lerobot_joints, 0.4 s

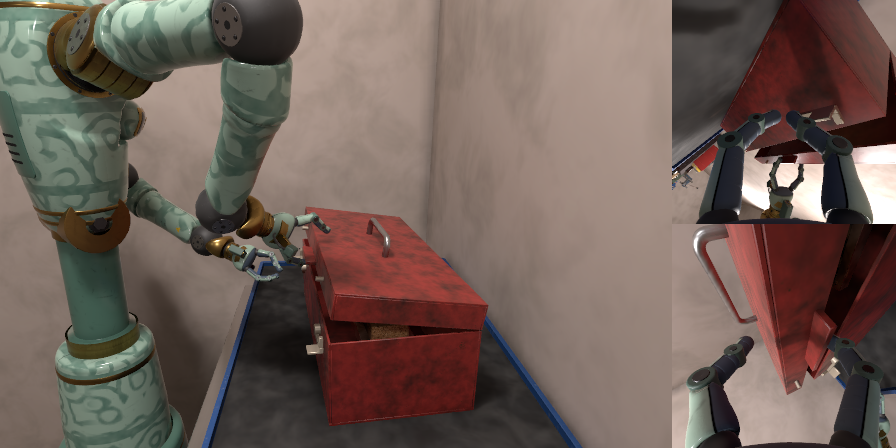R joints -27 101 -53 135 -53 -69 -25, 223 -342 187, 86 -15 -49, -42 33 -85, 48, tips 0 -28 96, 0 31 97. L joints 27 13 -84 76 -138 -7 32, 286 -162 67, 33 -91 -27, 71 5 70, 3, tips 0 7 96, 0 -7 97. Torso joints 662. Camera -249 -822 431, 70 65 -30, 68 -73 0
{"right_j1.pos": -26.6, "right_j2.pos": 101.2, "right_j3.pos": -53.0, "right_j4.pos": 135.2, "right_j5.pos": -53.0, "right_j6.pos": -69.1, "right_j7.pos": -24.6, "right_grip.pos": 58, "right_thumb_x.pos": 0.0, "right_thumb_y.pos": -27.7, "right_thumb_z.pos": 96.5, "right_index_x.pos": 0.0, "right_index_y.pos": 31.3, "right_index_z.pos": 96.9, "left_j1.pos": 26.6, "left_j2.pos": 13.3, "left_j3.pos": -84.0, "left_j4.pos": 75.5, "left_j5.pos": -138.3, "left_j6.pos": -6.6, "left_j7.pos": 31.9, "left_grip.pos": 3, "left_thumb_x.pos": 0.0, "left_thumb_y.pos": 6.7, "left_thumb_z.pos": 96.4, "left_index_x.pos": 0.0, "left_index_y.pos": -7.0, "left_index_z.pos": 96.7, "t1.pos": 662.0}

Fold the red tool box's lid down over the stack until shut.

{"right_j1.pos": -27.1, "right_j2.pos": 86.8, "right_j3.pos": -52.1, "right_j4.pos": 126.4, "right_j5.pos": -58.6, "right_j6.pos": -69.8, "right_j7.pos": -32.2, "right_grip.pos": 45, "right_thumb_x.pos": 0.0, "right_thumb_y.pos": -27.3, "right_thumb_z.pos": 96.2, "right_index_x.pos": 0.0, "right_index_y.pos": 20.0, "right_index_z.pos": 95.8, "left_j1.pos": 26.9, "left_j2.pos": 13.4, "left_j3.pos": -84.5, "left_j4.pos": 75.4, "left_j5.pos": -138.0, "left_j6.pos": -7.3, "left_j7.pos": 32.4, "left_grip.pos": 4, "left_thumb_x.pos": 0.0, "left_thumb_y.pos": 6.9, "left_thumb_z.pos": 96.8, "left_index_x.pos": 0.0, "left_index_y.pos": -7.3, "left_index_z.pos": 96.9, "t1.pos": 662.2}
